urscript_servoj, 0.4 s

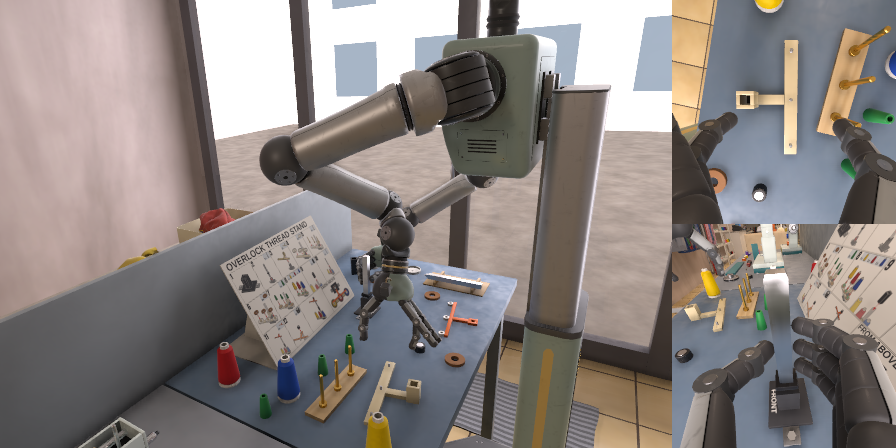R joints 14 32 -48 72 -49 33 89, 398 -11 117, 5 98 -19, 100 -5 1, 17, tips 0 -19 145, 23 16 146, 0 17 146, -23 17 146. L joints 72 25 -136 129 -79 -35 32, 193 276 134, -7 37 -93, 99 15 -2, 94, tips 0 59 146, 23 -103 129, 0 -54 147, -23 -103 129. Torso joints 926. Base. Camera -169 1039 701, 51 -80 -33, -85 -52 -5
servoj([0.2448, 0.5511, -0.8302, 1.2594, -0.8535, 0.5708, 1.5617]) # right
rq_move(220) # right
set_thumb([0.000, -0.019, 0.145]) # right
set_index([0.023, 0.016, 0.146]) # right
set_middle([0.000, 0.017, 0.146]) # right
set_ring([-0.023, 0.017, 0.146]) # right
servoj([1.2625, 0.4343, -2.3787, 2.2593, -1.3859, -0.6157, 0.5511]) # left
rq_move(64) # left
set_thumb([0.000, 0.059, 0.146]) # left
set_index([0.023, -0.103, 0.129]) # left
set_middle([0.000, -0.054, 0.147]) # left
set_ring([-0.023, -0.103, 0.129]) # left
set_torso([0.926])
set_base([0.000, 0.000, 0.0000])

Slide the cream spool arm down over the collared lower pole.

servoj([0.2669, 0.7036, -0.7627, 1.4174, -0.9262, 0.5404, 1.6387]) # right
rq_move(187) # right
set_thumb([0.000, -0.027, 0.145]) # right
set_index([0.023, 0.024, 0.146]) # right
set_middle([0.000, 0.025, 0.146]) # right
set_ring([-0.023, 0.024, 0.146]) # right
servoj([1.0883, 0.1059, -2.5205, 2.0250, -1.3703, -0.4845, 0.8324]) # left
rq_move(119) # left
set_thumb([0.000, 0.047, 0.145]) # left
set_middle([0.000, -0.035, 0.147]) # left
